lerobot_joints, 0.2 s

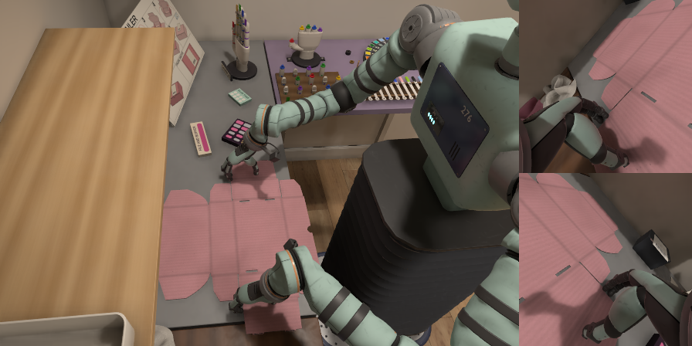R joints 21 24 -23 103 46 -101 64, 460 -186 19, -18 0 -98, 98 -1 -18, 60, tips 13 3 104, 18 76 105, 3 76 105. L joints 32 40 -43 103 54 -91 79, 464 181 18, -19 0 -98, -98 1 19, 60, tips 12 -3 105, 18 -75 105, 4 -76 105. Torso joints 280. Base. Camera 533 469 837, -11 -62 -77, -99 12 5
{"right_j1.pos": 20.9, "right_j2.pos": 24.1, "right_j3.pos": -23.3, "right_j4.pos": 103.4, "right_j5.pos": 46.0, "right_j6.pos": -101.2, "right_j7.pos": 64.4, "right_grip.pos": 74, "right_thumb_x.pos": 12.8, "right_thumb_y.pos": 3.4, "right_thumb_z.pos": 104.5, "right_index_x.pos": 17.9, "right_index_y.pos": 75.9, "right_index_z.pos": 105.4, "right_middle_x.pos": 3.5, "right_middle_y.pos": 75.7, "right_middle_z.pos": 105.1, "left_j1.pos": 32.4, "left_j2.pos": 40.3, "left_j3.pos": -43.4, "left_j4.pos": 102.9, "left_j5.pos": 54.1, "left_j6.pos": -90.8, "left_j7.pos": 78.7, "left_grip.pos": 75, "left_thumb_x.pos": 12.3, "left_thumb_y.pos": -2.6, "left_thumb_z.pos": 104.9, "left_index_x.pos": 18.3, "left_index_y.pos": -75.1, "left_index_z.pos": 105.2, "left_middle_x.pos": 3.6, "left_middle_y.pos": -75.7, "left_middle_z.pos": 104.9, "t1.pos": 280.1, "forward.pos": 0.0, "left.pos": 0.0, "turn_left.pos": 0.0}

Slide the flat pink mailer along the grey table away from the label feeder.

{"right_j1.pos": 15.1, "right_j2.pos": 24.6, "right_j3.pos": -23.7, "right_j4.pos": 111.2, "right_j5.pos": 45.6, "right_j6.pos": -104.5, "right_j7.pos": 66.9, "right_grip.pos": 74, "right_thumb_x.pos": 13.1, "right_thumb_y.pos": 3.6, "right_thumb_z.pos": 104.4, "right_index_x.pos": 17.9, "right_index_y.pos": 75.5, "right_index_z.pos": 105.4, "right_middle_x.pos": 3.6, "right_middle_y.pos": 75.2, "right_middle_z.pos": 105.2, "left_j1.pos": 27.7, "left_j2.pos": 42.3, "left_j3.pos": -43.7, "left_j4.pos": 110.8, "left_j5.pos": 53.6, "left_j6.pos": -94.3, "left_j7.pos": 83.0, "left_grip.pos": 74, "left_thumb_x.pos": 12.3, "left_thumb_y.pos": -2.5, "left_thumb_z.pos": 104.9, "left_index_x.pos": 18.5, "left_index_y.pos": -74.5, "left_index_z.pos": 105.3, "left_middle_x.pos": 3.6, "left_middle_y.pos": -74.9, "left_middle_z.pos": 105.9, "t1.pos": 280.1, "forward.pos": -0.2, "left.pos": 0.1, "turn_left.pos": 0.0}
